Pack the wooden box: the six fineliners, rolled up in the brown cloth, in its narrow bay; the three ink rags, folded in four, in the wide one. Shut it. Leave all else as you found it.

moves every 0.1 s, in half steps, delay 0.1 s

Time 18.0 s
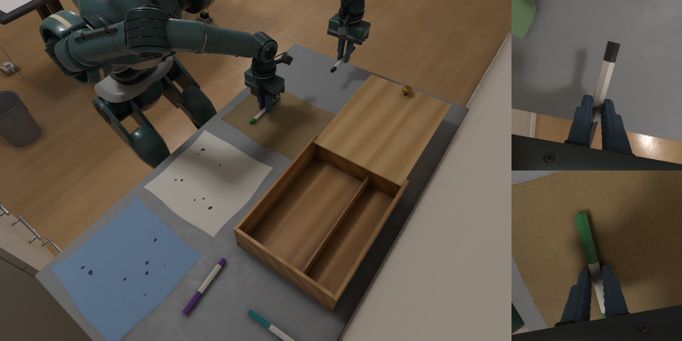C554 R493683444500600500578500438019e437592407 L555666479500600500420500560012e515606543

R500500500
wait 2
R499478498 L485500505
R495458493 L467500504
R481448476 L449500494
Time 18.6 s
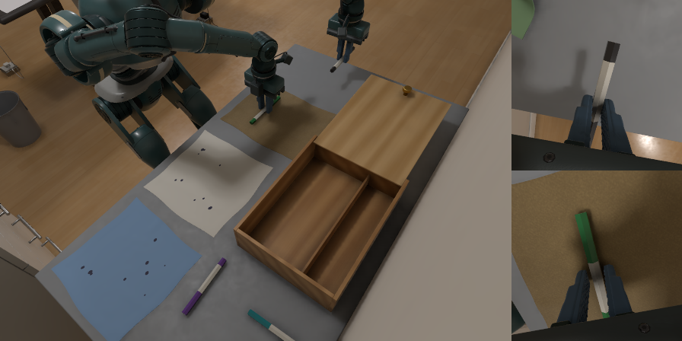C554 R493681444500600500578500438019e437591407 L554667479500600500420500560012e515606544

R463450455498502501500 L436502480501502502500
R448456436 L432504469
R437466427500500500500 L431504463e501488487
R437474421 L432504460498502501500
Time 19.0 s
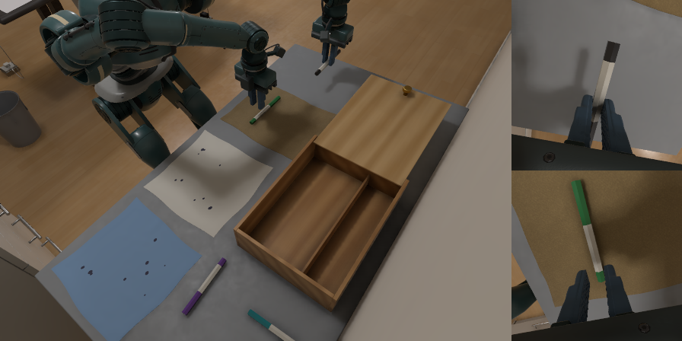C554 R486670435500600499577500437019e428583399 L541667476500600500421500561012e514605546

R439476417e425476444 L430504461
R447480414501498502500e427484449 L431506463500502500500
R453484409 L432504460
R456488406500498500500e428516442 L435506457
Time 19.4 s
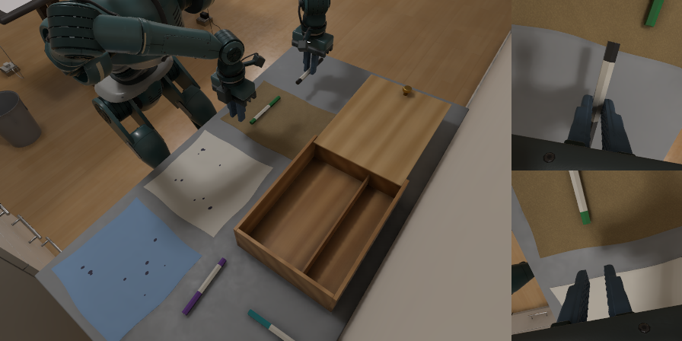C554 R473665417500600500578500437019e411578386 L526668468500600500421500562012e515603541

R457488403e426528441 L439508455501502502500
R459490402498498501500e427536445 L442510449
R459490402499496503500e431538452 L446512443
R460490404 L452514440498500501500
